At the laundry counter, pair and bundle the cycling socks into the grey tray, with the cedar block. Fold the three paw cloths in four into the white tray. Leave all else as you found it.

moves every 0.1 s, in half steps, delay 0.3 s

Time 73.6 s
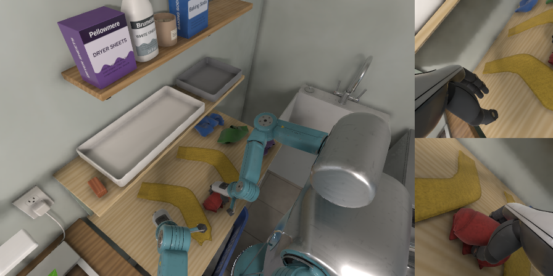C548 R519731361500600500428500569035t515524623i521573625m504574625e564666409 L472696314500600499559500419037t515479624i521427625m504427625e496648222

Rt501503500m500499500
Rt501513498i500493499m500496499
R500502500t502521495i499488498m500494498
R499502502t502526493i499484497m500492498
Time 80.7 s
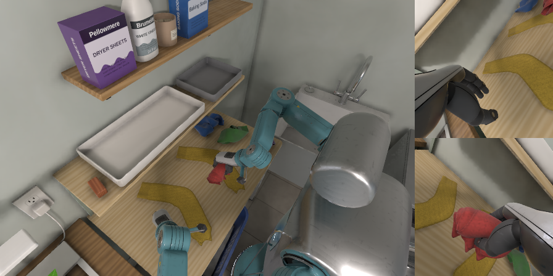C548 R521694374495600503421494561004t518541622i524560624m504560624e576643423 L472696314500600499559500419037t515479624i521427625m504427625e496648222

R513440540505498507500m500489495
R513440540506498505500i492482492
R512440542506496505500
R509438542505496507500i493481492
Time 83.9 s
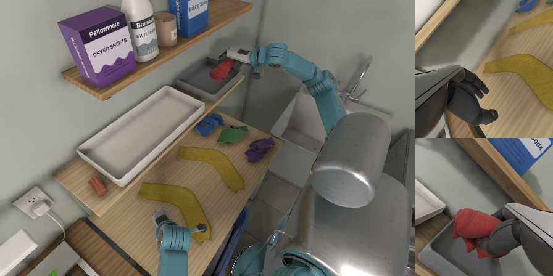C548 R519626448459587528428451549002t515543622i520560625m503560625e618633438 L472696314500600499559500419037t515479624i521427625m504427625e496648222

R496506526500502500500
R495508537498504499500
R492510546498504499500
R492512553500504500500
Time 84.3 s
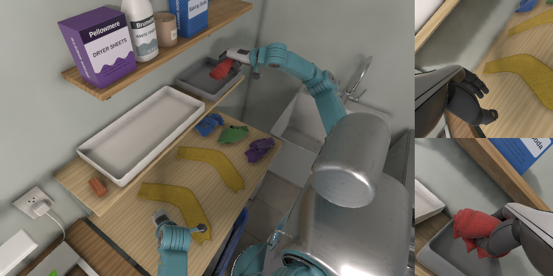C548 R519627449459587528428450549002t515543622i520560625m503560625e618634439 L472696314500600499559500419037t515479624i521427625m504427625e496648222

R490512555500506500500
R492512556500506500500
R492512553500506500500
R493512554500506500500
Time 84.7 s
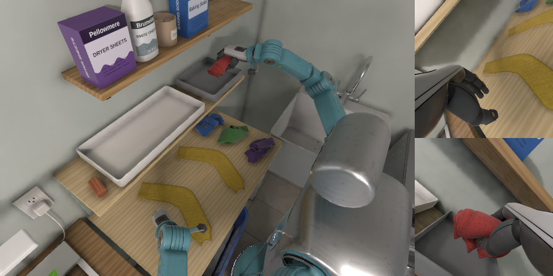C548 R517629459461587528429451551002t515543622i520560625m503560625e617635439 L472696314500600499559500419037t515479624i521427625m504427625e496648222

R492512553498506499500
R490514549498506499500
R488518542498506499500
R486522535498506496500
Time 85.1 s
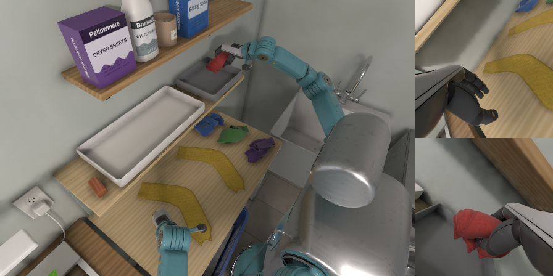C548 R516632471462588529431452554002t515543622i520560625m503560625e615636439 L472696314500600499559500419037t515479624i521427625m504427625e496648222

R484526528495506493500
R482528521495506493500
R483530517494506495500
R486528514492506494500
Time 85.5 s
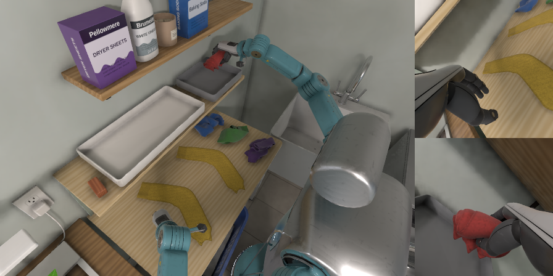C548 R513636480466589529432455558002t515543622i520560625m503560625e610637438 L472696314500600499559500419037t515479624i521427625m504427625e496648222

R490528512494504492500t505527486
R491528508495504493500
R493526505495502493500
R497524503494500492500
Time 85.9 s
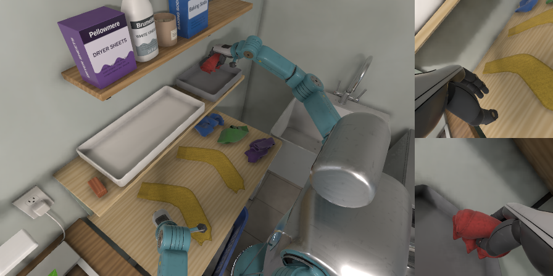C548 R510642484471592526432462563002t514543622i520560625m503560625e603637436 L472696314500600499559500419037t515479624i521427625m504427625e496648222

R497522503494500495500
R496520502495500496500
R499514502495500496500
R500508500
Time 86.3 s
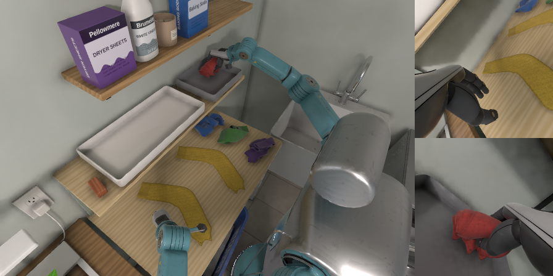C548 R509648486477595522431468565002t514543622i520560625m503560625e600638435 L472696314500600499559500419037t515479624i521427625m504427625e496648222

hold
R500502500
hold
hold
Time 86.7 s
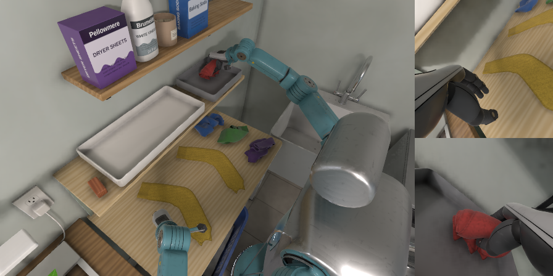C548 R508651486479596519430472566002t514543622i520560625m503560624e598638435 L472696314500600499559500419037t515479624i521427625m504427625e496648222

hold
Rt505525487i499480491m502490496
Rt503511495i500490496m502497498
Rt501490501i501504500m501507500
Rt501480503i502511501m500511501
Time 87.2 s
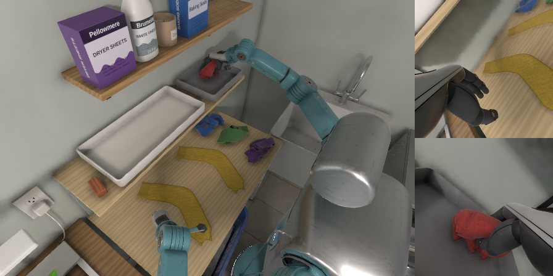C548 R508651486479596519430472566002t514543622i520560625m503560625e598638435 L472696314500600499559500419037t515479624i521427625m504427625e496648222

Rt501479503i501513501m500512501
Rt501482501i501511500m500507500
Rt501486501m500502500
Rt500488500i500499500
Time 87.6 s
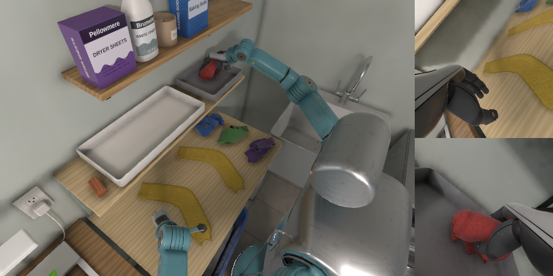C548 R508651486479596519431472566022t515531623i521567625m504568625e598638435 L472696314500600499559500419037t515479624i521427625m504427625e496648222

Rt500486500i500501500m500503500
Rt500485500i500503500m500505500
Rt500486500m500505500
Rt500488500
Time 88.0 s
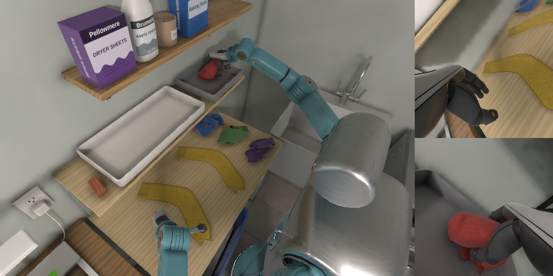C548 R508650486479596519431472566038t515520624i521574625m504572625e598638435 L472696314500600499559500419037t515479624i521427625m504427625e496648222

Rt500486500i500505500m500505500
Rt500485500i500507500m500506500
Rt500486500
Rm500503500
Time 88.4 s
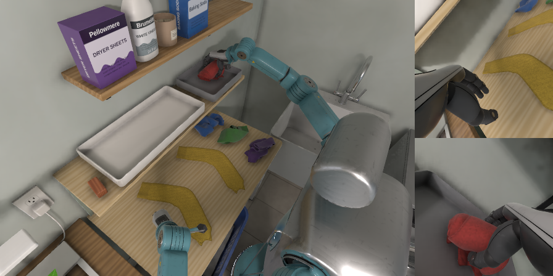C548 R509650486479596519431472566051t515512623i521578625m504578625e598638435 L472696314500600499559500419037t515479624i521427625m504427625e496648222

R500514503t500485499i500506500m500506500
R500512503m500506500
R500510503
R500508503
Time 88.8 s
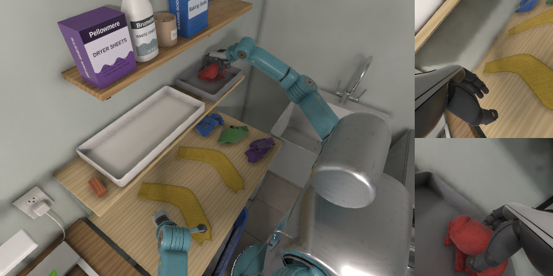C548 R508649485479596518430472566064t515505624i522584625m504584625e598637434 L472696314500600499559500419037t515479624i521427625m504427625e496648222

R500506503t501494499
R502504501t501498500
R502502501t500501500
Rt500503500
